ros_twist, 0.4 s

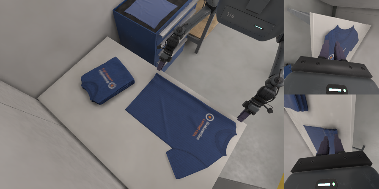R 281 -316 63, 67 0 -74, -74 1 -67, 20. L 277 319 64, 67 0 -74, 74 1 67, 21. Base. Camera 832 17 1029, -28 -29 -91, -63 78 -5

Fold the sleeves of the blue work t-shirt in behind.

right_twist: {linear: {x: 0.016, y: 0.002, z: 0.024}, angular: {x: -0.02, y: 0.09, z: 0.00}}
right_gripper: {position: 0.060}
left_twist: {linear: {x: 0.018, y: 0.000, z: 0.022}, angular: {x: 0.02, y: 0.08, z: -0.02}}
left_gripper: {position: 0.060}
cmd_vel: {linear: {x: 0.000, y: 0.000}, angular: {z: 0.000}}
